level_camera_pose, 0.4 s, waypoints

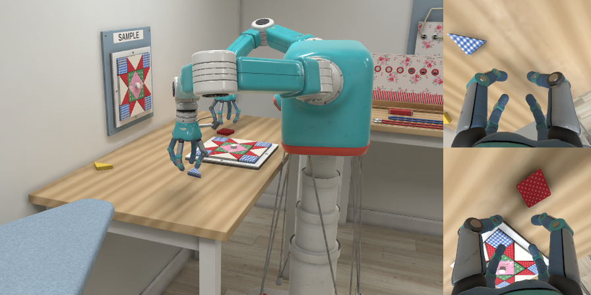R 18 455 1771, 1 100 0, 94 -1 -35, 65, tips 0 -39 123, 39 0 123, 0 39 123, -39 0 123. L -94 454 1258, -1 100 0, 93 1 -36, 47, tips 0 30 123, 30 0 123, 0 -30 123, -31 0 123. Base. Camera 535, 0 31 95, 100 -1 0
R504614693501600500594499465065t500500500i500500500m500500500r500500500 L477614565499600500593501464047t500500500i500500500m500500500r500500500 B500500500

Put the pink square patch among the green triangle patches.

R504614696501600500594499465065t500501500i501500500 L476614564i501500500
